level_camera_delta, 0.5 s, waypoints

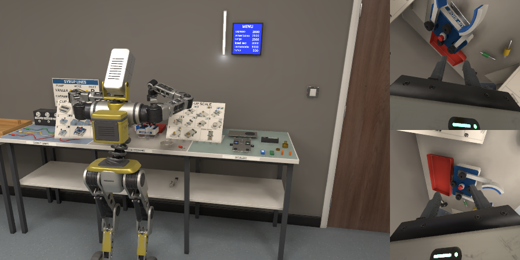R -299 498 2198, -5 89 45, 16 46 -88, 66. L -450 552 2178, 32 75 59, -87 48 -14, 39. Base. Camera 1591, 0 29 96, 100 -1 0

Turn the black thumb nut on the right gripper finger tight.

R501488493505500501500 L500500500500500500500
